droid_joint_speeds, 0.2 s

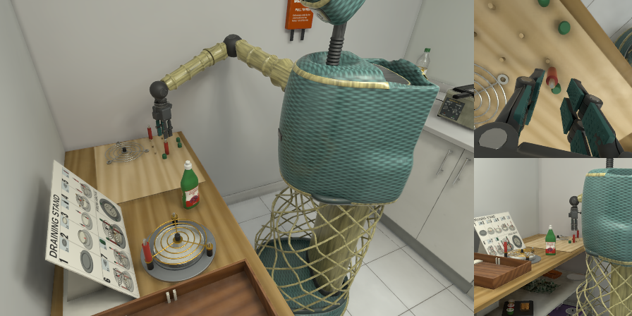R joints 109 60 57 105 -85 -72 -8, 712 -387 138, -1 0 -100, -75 66 0, 35. Torso joints 653. Base. Camera 443 948 845, -7 -84 -55, -100 7 2

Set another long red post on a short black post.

[-0.02, -0.02, -0.01, -0.01, 0.00, 0.02, 0.00, 0.68, 0.000, 0.000, 0.000, 0.00]
